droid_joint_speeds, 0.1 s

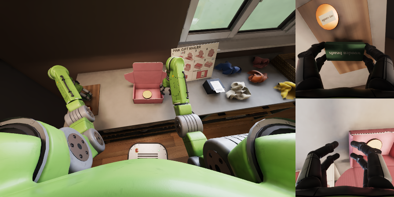R joints -8 -11 77 48 119 149 37, 508 -140 132, 0 0 -100, 1 100 0, 30, tips 19 -23 146, 18 23 146, -18 23 146, -18 -23 146. L joints 36 18 40 47 49 -133 -89, 500 509 77, 0 1 -100, 20 98 1, 92, tips 18 54 147, 18 -54 147, -18 -54 147, -18 54 147. Torso joints 714. Base. Head 0 60. Camera 100 3 744, 50 0 -87, 0 -100 0

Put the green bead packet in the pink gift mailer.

[-0.01, 0.01, 0.00, -0.01, -0.01, 0.00, 0.01, 0.76, 0.000, 0.000, 0.000, 0.000, 0.000, 0.000, 0.000, 0.000, 0.000, 0.000, 0.000, 0.000, -0.38, -0.54, 0.70, 0.03, 0.32, -0.43, 0.87, 0.39, 0.000, -0.021, -0.004, 0.000, 0.033, -0.012, 0.000, 0.038, -0.013, 0.000, -0.032, -0.013, 0.000, 0.000, 0.000, 0.00, 0.00, 0.00]
